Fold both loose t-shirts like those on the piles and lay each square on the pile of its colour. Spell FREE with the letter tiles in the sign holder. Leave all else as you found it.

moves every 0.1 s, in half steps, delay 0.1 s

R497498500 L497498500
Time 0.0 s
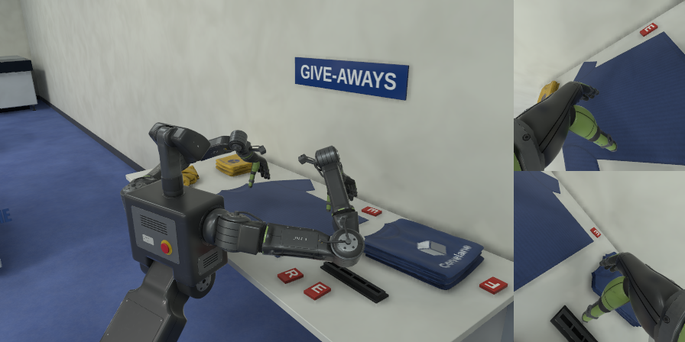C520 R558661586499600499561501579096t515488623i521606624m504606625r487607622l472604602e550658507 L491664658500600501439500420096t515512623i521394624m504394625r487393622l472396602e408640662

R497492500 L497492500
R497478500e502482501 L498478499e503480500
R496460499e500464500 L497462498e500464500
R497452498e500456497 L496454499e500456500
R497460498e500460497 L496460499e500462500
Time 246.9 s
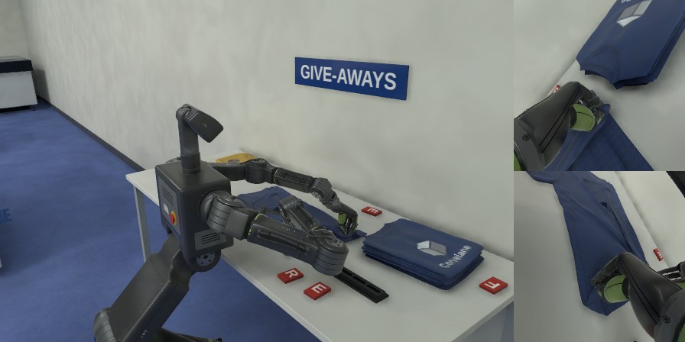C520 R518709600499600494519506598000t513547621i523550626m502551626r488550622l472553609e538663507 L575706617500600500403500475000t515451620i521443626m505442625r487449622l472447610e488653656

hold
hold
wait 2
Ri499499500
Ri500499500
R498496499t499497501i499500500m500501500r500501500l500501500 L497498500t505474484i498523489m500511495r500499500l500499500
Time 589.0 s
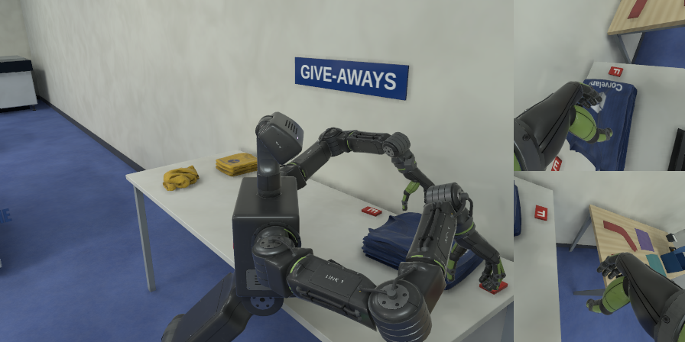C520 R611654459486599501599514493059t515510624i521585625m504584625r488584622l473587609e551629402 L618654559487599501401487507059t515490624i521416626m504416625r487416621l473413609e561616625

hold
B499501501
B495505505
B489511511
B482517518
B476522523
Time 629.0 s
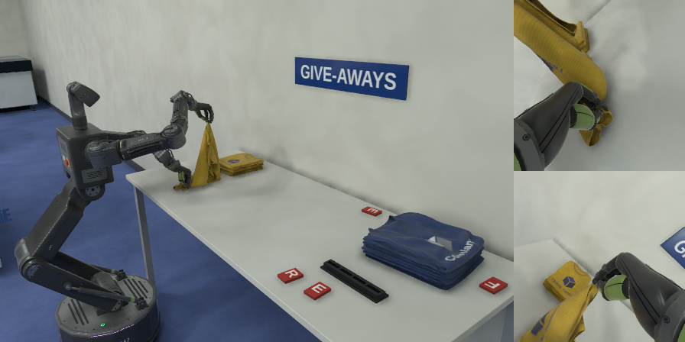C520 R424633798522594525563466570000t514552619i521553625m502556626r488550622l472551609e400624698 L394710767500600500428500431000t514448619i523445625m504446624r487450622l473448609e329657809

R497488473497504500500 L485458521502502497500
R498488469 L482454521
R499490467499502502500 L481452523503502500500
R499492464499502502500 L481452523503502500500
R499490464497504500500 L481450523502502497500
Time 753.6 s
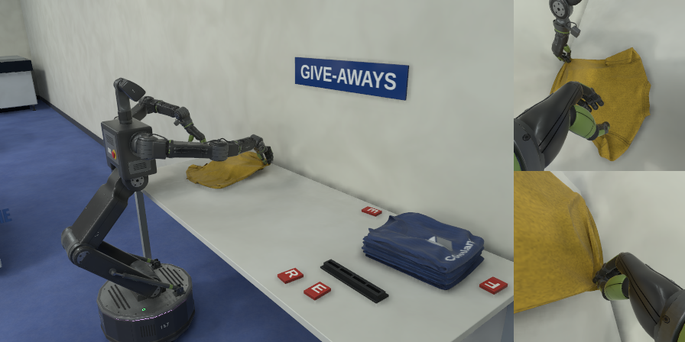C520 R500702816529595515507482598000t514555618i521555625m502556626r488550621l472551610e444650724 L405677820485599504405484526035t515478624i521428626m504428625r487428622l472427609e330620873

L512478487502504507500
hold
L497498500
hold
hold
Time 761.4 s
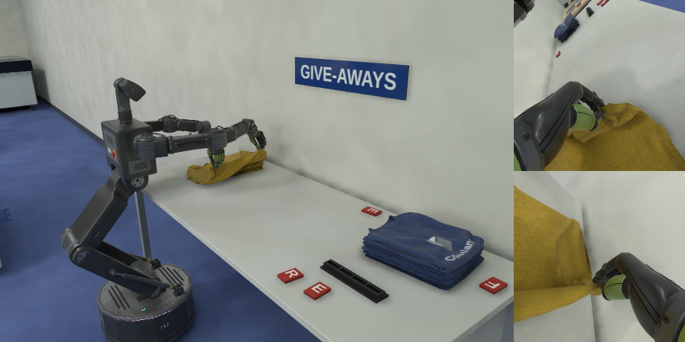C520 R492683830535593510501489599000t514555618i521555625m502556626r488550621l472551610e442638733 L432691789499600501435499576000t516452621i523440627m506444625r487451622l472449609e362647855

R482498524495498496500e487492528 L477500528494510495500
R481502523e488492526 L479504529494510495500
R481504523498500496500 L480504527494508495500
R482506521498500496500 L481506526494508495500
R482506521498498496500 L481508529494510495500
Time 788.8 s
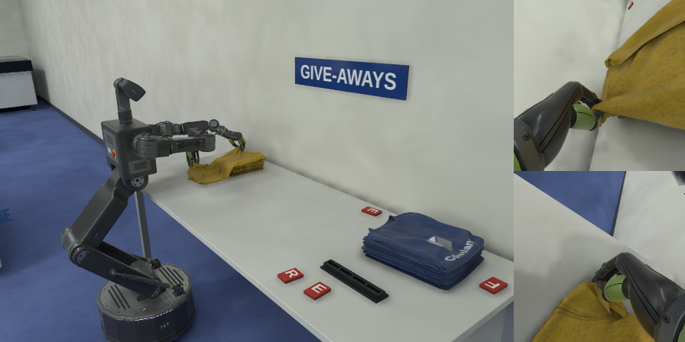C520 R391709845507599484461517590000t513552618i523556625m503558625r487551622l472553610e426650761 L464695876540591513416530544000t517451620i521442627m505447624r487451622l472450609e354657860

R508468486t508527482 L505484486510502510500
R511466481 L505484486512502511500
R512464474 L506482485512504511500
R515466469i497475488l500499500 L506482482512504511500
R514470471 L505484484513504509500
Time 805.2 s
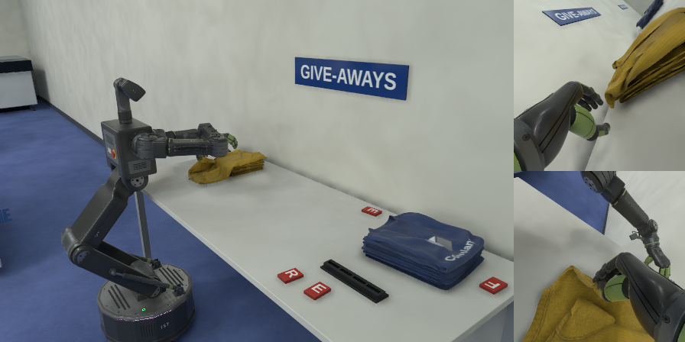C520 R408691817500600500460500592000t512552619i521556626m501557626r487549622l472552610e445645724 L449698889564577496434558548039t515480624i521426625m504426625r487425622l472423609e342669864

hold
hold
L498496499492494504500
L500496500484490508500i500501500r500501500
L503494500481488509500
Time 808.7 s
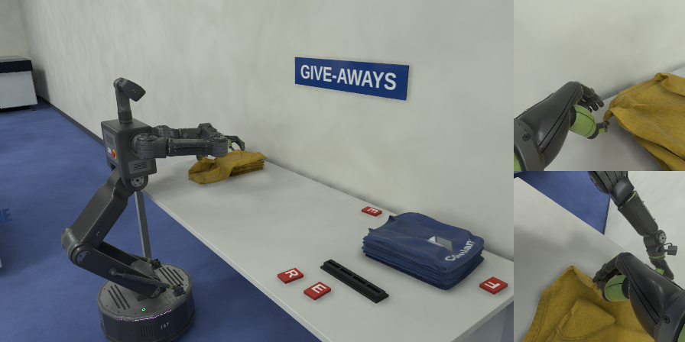C520 R408691817500600500460500592000t512552619i521556626m501557626r487549622l472552610e445645724 L461700884549578462415536462030t515475625i521430625m504431625r487430622l472428609e349664862

L508512489t500499500l500502500
L509516487m500501500
L507514488
L503508492
hold
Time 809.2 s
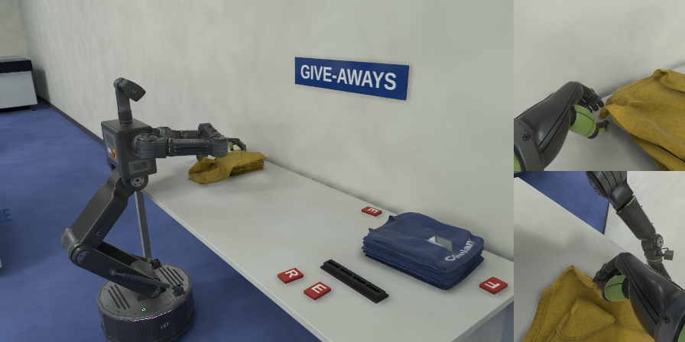C520 R408691817500600500460500592000t512552619i521556626m501557626r487549622l472552610e445645724 L463704882549578462414536463028t515475625i521431625m504431625r487431622l472429609e352665859

hold
Lr500503500l500502500
Lt500493498i500503499m500502499
Lt500498500i500503500m500502500
Lt500493498i500504499
Lt501486496i500507498m500503499
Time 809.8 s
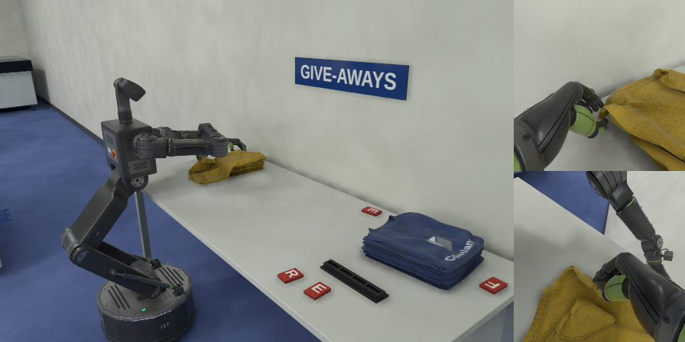C520 R408691817500600500460500592000t512552619i521556626m501557626r487549622l472552610e445645724 L463704882549578462415536462023t515471624i521434625m504433625r487433622l472431609e353665858

Lt500498500i500501500m500501500
Lt499505502i500499501m500502500r500502500l501503500
Lt500499500i500501500m500502500r500505500l501506500
Lt502484494i500508497m500506498r500506500l500506500
Lt502479492i500510497m501506498
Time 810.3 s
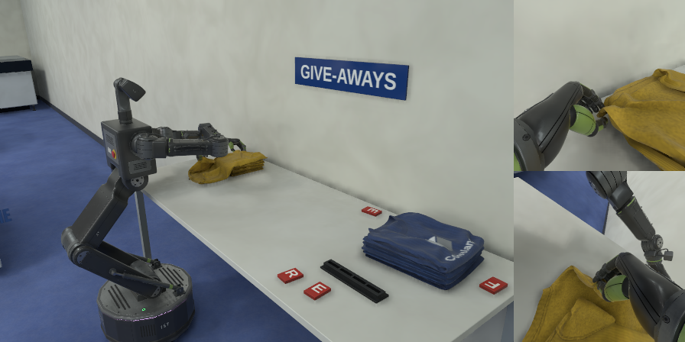C520 R408691817500600500460500592000t512552619i521556626m501557626r487549622l472552610e445645724 L463704882549578462415536462016t515467623i521437625m504436625r487436622l473434609e353665858

Lt500503501i500498501m500499500
Lt500496499i500503499m500501500r500501500l500501500
Lt502485493i499511496m500505499r500502500l500502500
Lt504472484i499517493m500509496
Lt504473484i499518493m500508497r500502500l500502500
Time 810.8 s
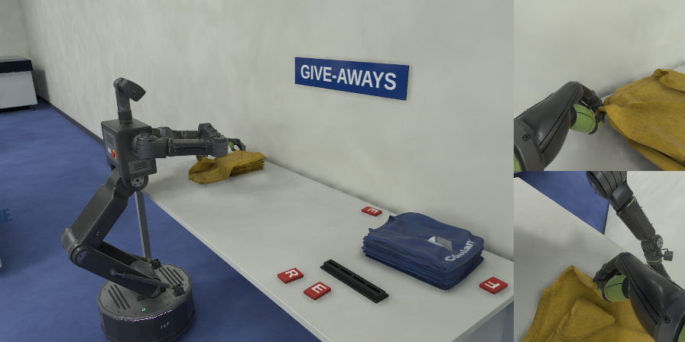C520 R408691817500600500460500592000t512552619i521556626m501557626r487549622l472552610e445645724 L463704882549578462415536462000t516454620i521442623m504441623r487441622l472439609e353665858

Lt505473483i500519492m501507497
Lt505473483i500521491m501508497r500502500l500502500
Li499522491r500502500l500502500
Lt504474483m500509497r500503500l500502500
Lt505474483i498523491l501502500
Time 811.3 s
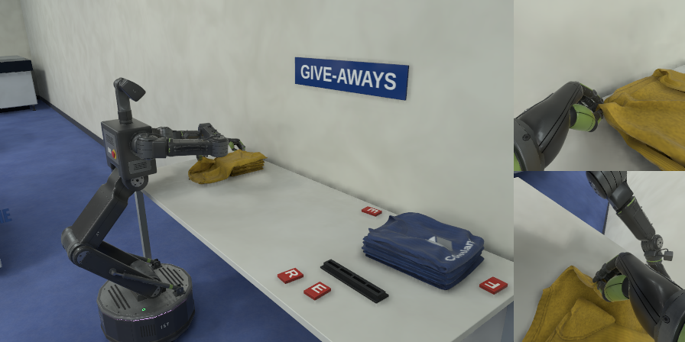C520 R408691817500600500460500592000t512552619i521556626m501557626r487549622l472552610e445645724 L463704882549578462415536462000t516450619i522441624m504445623r487444622l472442609e353665858

Lt507473483i502523490m501509497
Lt507472482i501524489r500502500l500502500
Lm501510496l500502500
Lt506471481i499525489r500502500
Lt505471481m501510495l500501500
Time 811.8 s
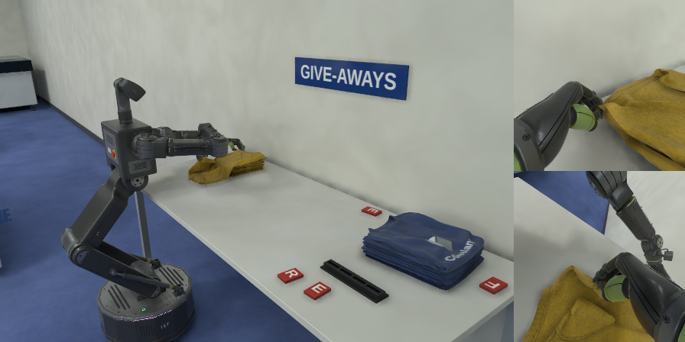C520 R408691817500600500460500592000t512552619i521556626m501557626r487549622l472552610e445645724 L463704882549578462415536462000t516450619i523442625m504446624r487447622l472445609e353665858

Lm501510495r500501500l500501500
Lt505470480i497525488m501511495r500501500l500502500
L498494503504500501500
L497490510507500500500t506470480i497526488
L498486516509502502500r500501500
L499484519509502502500
L501482516509502502500m501511494
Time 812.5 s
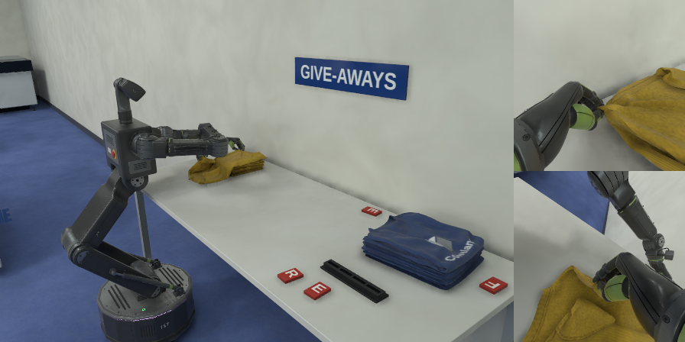C520 R408691817500600500460500592000t512552619i521556626m501557626r487549622l472552610e445645724 L463703885549580465414537465000t516449620i522442626m504447625r487449622l472447609e354664858

L500482510510500503500
L502476504512502504500
L503470502516502505500
L504464498518504506500
L504462498518504506500
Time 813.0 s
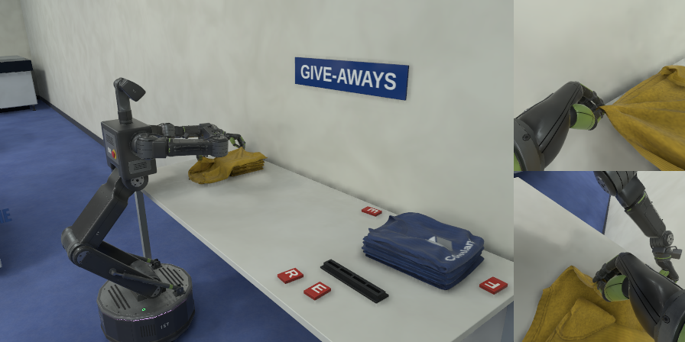C520 R408691817500600500460500592000t512552619i521556626m501557626r487549622l472552610e445645724 L464698889546585473412538470000t516449620i523442626m503447624r487450622l472447609e357658857

L502466497518502506500
L500472497516502505500
L498482499510502503500
hold
hold
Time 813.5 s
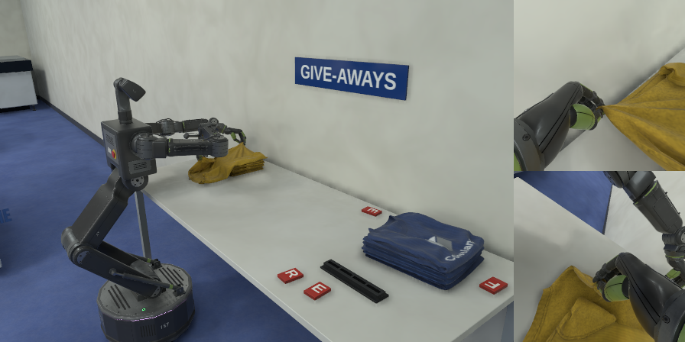C520 R408691817500600500460500592000t512552619i521556626m501557626r487549622l472552610e445645724 L465691889541590485410537478000t516449620i523441626m503448624r487450622l472447609e356653859

hold
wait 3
L495496496
hold
hold
L498498496
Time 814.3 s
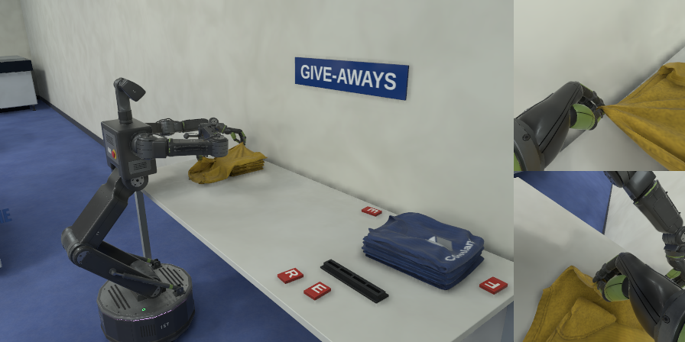C520 R408691817500600500460500592000t512552619i521556626m501557626r487549622l472552610e445645724 L465691889541590485410537478000t516449620i523441626m503448624r487450622l472447609e356653860

hold
L500492493504500501500
R500496497 L503484485510502503500e500482503
R498494496 L508478479515504503500
R498492496 L511472475518504503500t505470479
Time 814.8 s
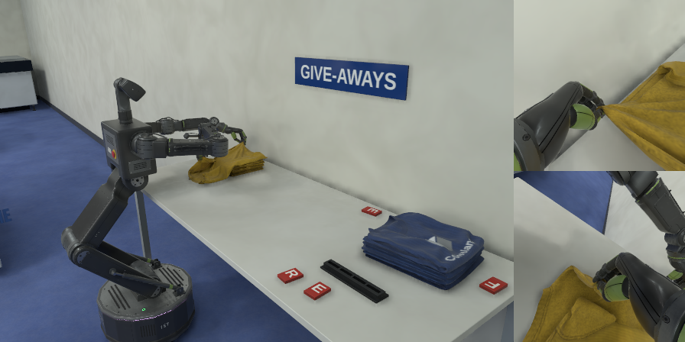C520 R408691817500600500460500592000t512552619i521556626m501557626r487549622l472552610e445645724 L466689888539591489409537481000t516449620i523441626m503448624r487450622l472447609e356652860

R498492496 L511474471518504503500
R498494496 L513474472516504505500
R499496494502500501500 L514478471516504505500
L515482469515504503500
R500498493504500501500 L514484468515504503500
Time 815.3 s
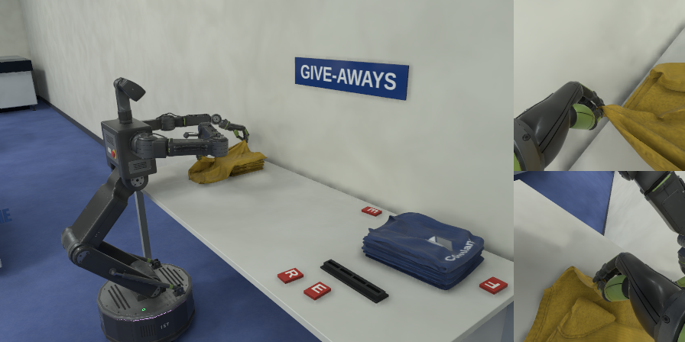C520 R408690816500600501460499592000t512552619i521556626m501557626r487549622l472552610e445645723 L470684882536593502407536490000t516449620i523441626m503448624r487450622l472447609e357646860

R500498493 L514486468515504503500
R502498491502500501500 L514486468514504501500
R502498491503500502500 L514492468514504501500
R504500491 L514496468513504502500
R507504488504500501500 L515498469513504502500
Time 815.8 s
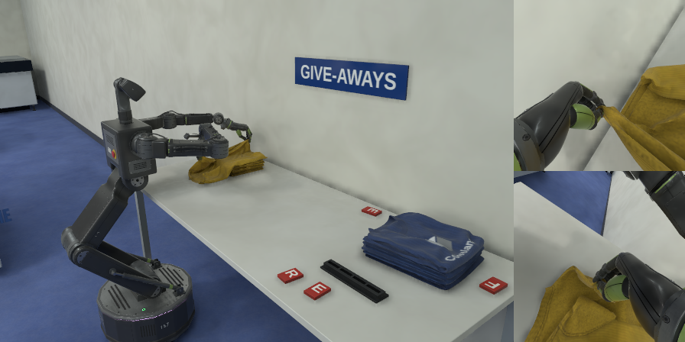C520 R409690814498600503460496591000t512552619i521556625m501557626r487549622l472552610e445646720 L475681874534593513406535498000t516448620i523441626m503448624r487450622l472447609e361642857

R507506488506500502500 L516504467513504502500e524490478
R508510486506500502500 L515508469513504502500
R506512485506500502500 L513508469512504504500
R505508489506500502500 L509508474510504503500i496527487
R503506492505500504500 L506506482509502502500
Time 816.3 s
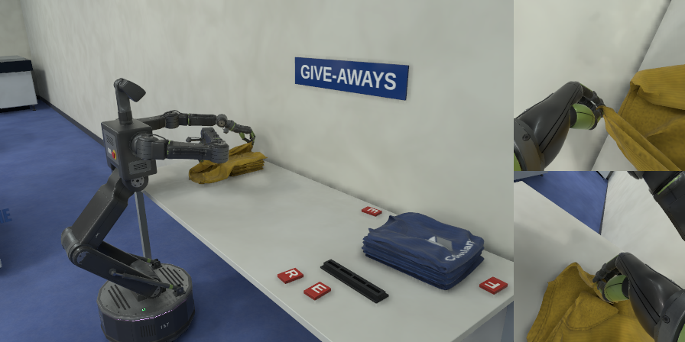C520 R411693811497600508460491591000t512552619i521556625m501557626r487549622l472552610e445649714 L479683867532592523405531506000t516448620i523441626m503448624r487450622l472447609e366640852

hold
hold
hold
hold
R498498499
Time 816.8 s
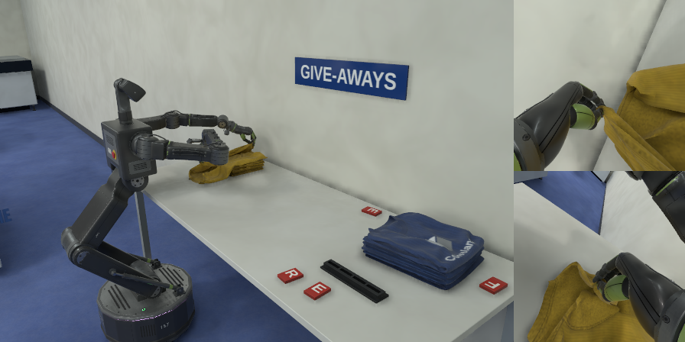C520 R411694811495599510460489591000t512552619i521556625m501557626r487549622l472552610e445651712 L480684866532591525405531507000t516448620i523441626m503448624r487450622l472447609e367640850

L496500499
L494500501
hold
hold
hold
R503504490504500501500 L503504490503502502500
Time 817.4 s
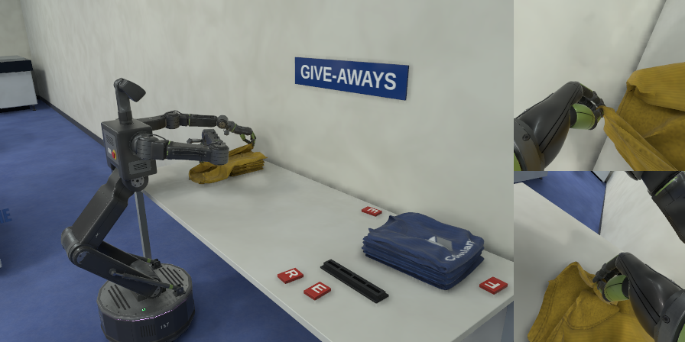C520 R412694811495599510460489591000t512552619i521556625m501557626r487549622l472552610e445651712 L480684866532591525405531507000t516448620i523441626m503448624r487450622l472447609e367640851

R509512482506500502500 L506512482506502502500
R512516477508500503500 L509518477508502503500
R512518477509500504500 L508518479508504503500
R510518480508500503500 L505518484506502505500
R507516483506500502500e496508472 L501516488506502502500
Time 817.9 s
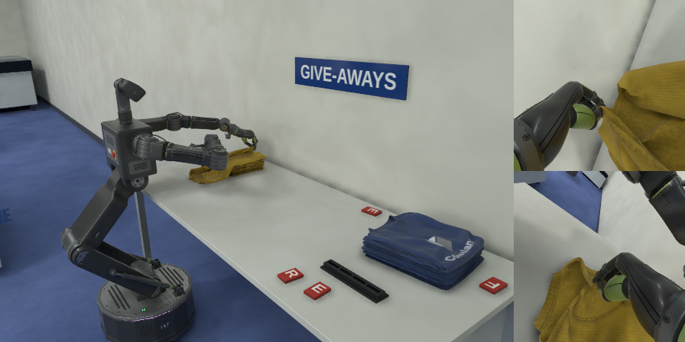C520 R414698806493598516460482590000t512552619i521556625m501557626r487549622l472552610e445654704 L482688862530591529404528511000t516448619i523441626m503448624r487450622l472447609e370642846

R505516486506500502500 L500516490504502501500
R507516488506502502500 L502516491504502501500
R504514488506500502500 L500514493505502504500
R504508491506500502500 L498508496505502504500
R501504496 L496504495
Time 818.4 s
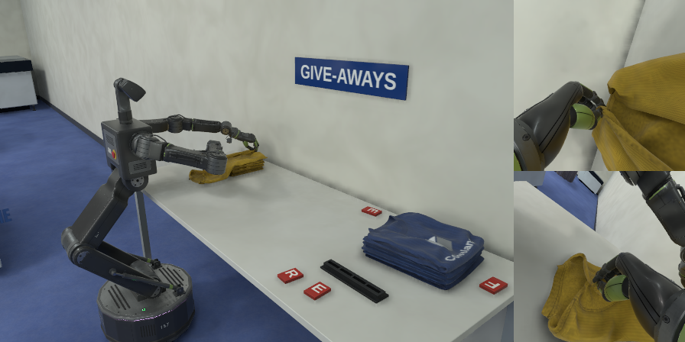C520 R416702802491597522461476589000t512552619i521556625m501557626r487549622l472552610e443657697 L484693860528590533404524514000t516448619i523441626m503448624r487450622l472447609e372644843

Lt505471480
hold
hold
hold
R498498499 L497496500m502509495
R498498496t507519489i498481491m503489495r500503500l500502500 L500498500t503481488i497521491m502505497r500498500l500498500
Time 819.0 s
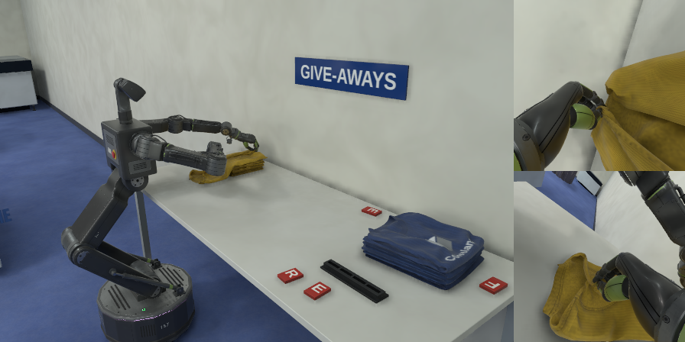C520 R417702802490597523461475589000t512552619i521556625m501557626r487549622l472552610e443658696 L484694859527590534404524514000t516448619i523441626m503448624r487450622l472447609e373644842

R499498494t504499501i499494497m502497498r500507500l500506500 L501500498t500501500i497509497m501498500r500493500l500494500
R499498494t502483505i497505500m502503499r500511500l500510500 L501500498t498517504i496500499m500492501r500492500l500492500
R499498494t502477506i495510501m502505499r500508499 L501498498t497522505i495495500m499489502r500491500l500491500
R499498494t504476506i497507500m502503499r500506500l500506500 L501498498t498521504i497497499m499491501
R499498494t501486502i499507500m500505500r500507500l500507500 L500498500t499513501i499494500m500493500r500493500l500493500
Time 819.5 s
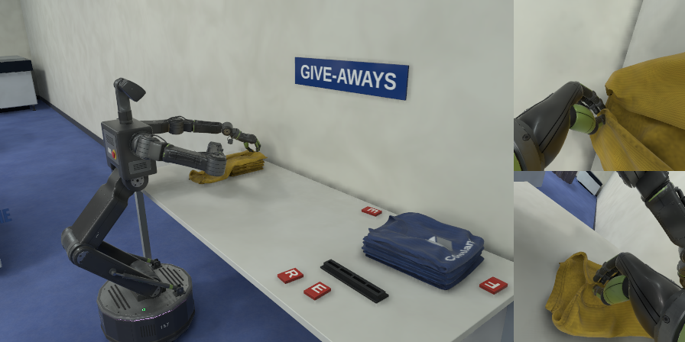C520 R417703801490597523461475589011t515535624i521561625m504561625r487560621l472562610e443658695 L485694859527590533404524514012t515466624i522439625m504439625r487440622l472438609e374646839

R498494496t500495500i500505500m500505500r500506500l500507500 L498496499t500506500i500495500r500494500l500494500
R500482497r500505500 L497484498t500504500m500497500
R498468499t499499499i500503500m500503500r500504500l500504500 L496468499t501504500i500497500m500497500r500496500l500496500
R498454499i500502500 L494454501t500502500i500498500
R498446496t500497500i500503500m500503500r500503500l500503500 L493450500t500502500i500497500m500497500r500497500l500497500
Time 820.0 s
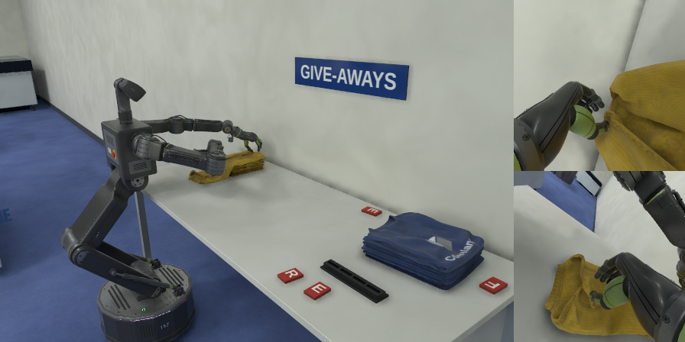C520 R418698800490597523461475589026t515526624i521568625m504568625r487568622l472570610e443656694 L486690859527590534404524514028t515475624i521433625m504432625r487432622l472430609e375644838

R500446493497508500500 L484448501497500500500t500501500
R501452488494516498500t500497500i500503500m500503500r500502500l500502500 L472452504493500502500t500502500i500497500m500498500r500497500l500497500
R503454485494520498500t500498500 L455452507492500504500r500498500e465458551
R507456480494522498500t500497500i500502500m500503500r500503500l500503500 L440454508490500503500t500503500i500497500m500497500r500497500l500497500
R509458477494522498500m500502500 L431458509490500503500m500498500
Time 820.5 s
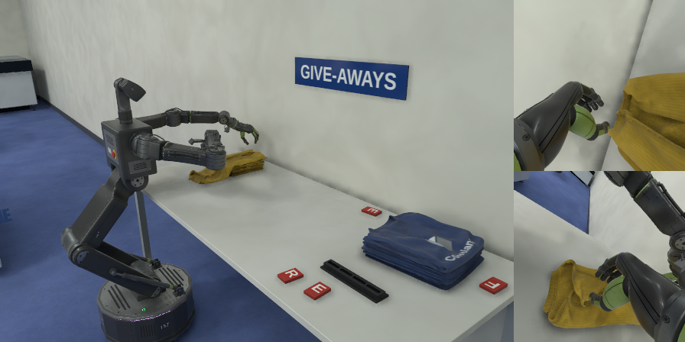C520 R419685797494598520472479594034t515523624i521572625m504571625r487571622l472573610e443649691 L479677860526592530404523513034t515478624i521429625m504429625r487428622l472426610e369636847

R509462477491520498500t500497500i500503500m500503500r500503500l500503499 L432462507492500504500t500503500i500497500m500497500r500498500l500498500
R509468482491520498500i500502500e500470490 L444468506491500506500
R506476485494520498500m500501500 L458476506489500505500
R504486491496512499500 L476486502
L490494500
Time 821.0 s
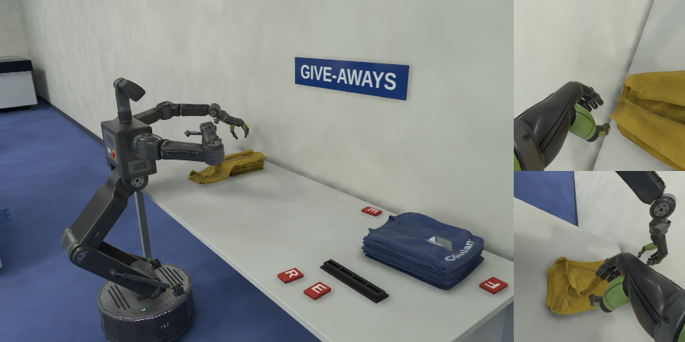C520 R422677791499599515490485598040t515519624i521574625m504575625r487575622l472577609e443642687 L465670862523595522403521511040t515481624i521426625m504426625r487426622l472424610e356628860

R497498500
hold
hold
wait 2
R496498499
hold
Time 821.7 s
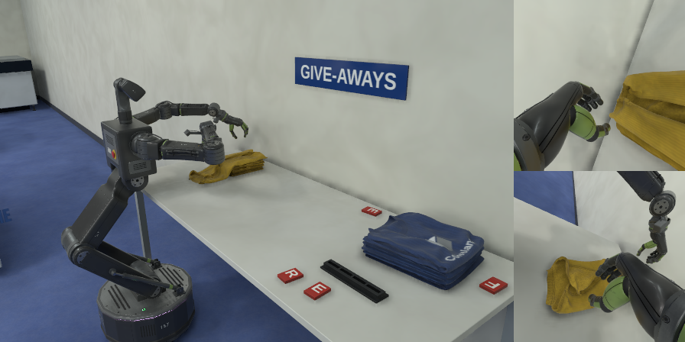C520 R422677791499599514490486599040t515519624i521574625m504575625r487575622l472577609e443641687 L465669861523595522403521511040t515481624i521426625m504426625r487426622l472424610e355628861

R497498500
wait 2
B496500500
B484500500
B468500499
B455500498
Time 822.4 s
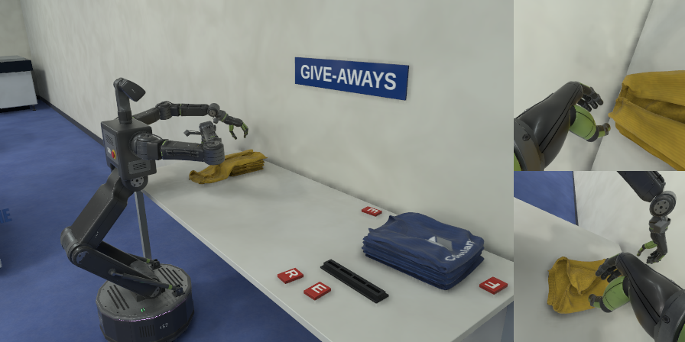C520 R421677790498599514490486599040t515519624i521574625m504575625r487575622l472577609e441641686 L464671861522595521403520511040t515481624i521425625m504426625r487426622l472424610e353628860

B448500498
B448500499
R502502504 B456500499
B469500499
B485500499
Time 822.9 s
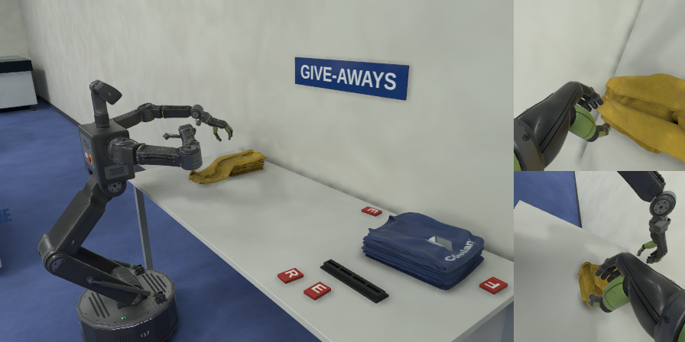C520 R398676774499599514491486598040t515519624i521574625m504575625r487575622l472577609e420641671 L441668844523595522403521512040t515481624i521425625m504426625r487426622l472424610e332628845

hold
hold
hold
hold
hold
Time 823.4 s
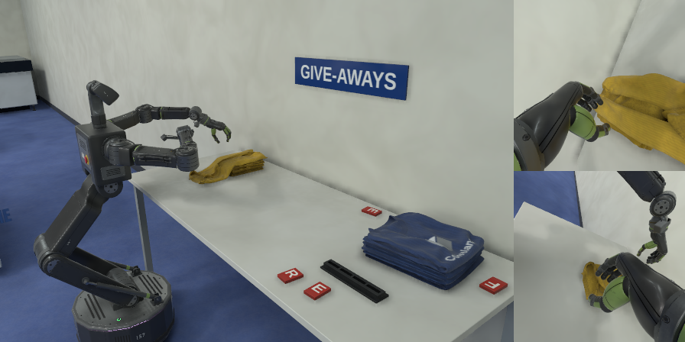C520 R397678773498599514491486599040t515519624i521574625m504575625r487575622l472577609e416642669 L440670843523595521403520512040t515481624i521425625m504426625r487426622l472424610e330628843

hold
hold
hold
hold
R503502500506506499500t500499500i500501500r500501500l500501500 L474500491495498496500m500499500r500499500l500499500
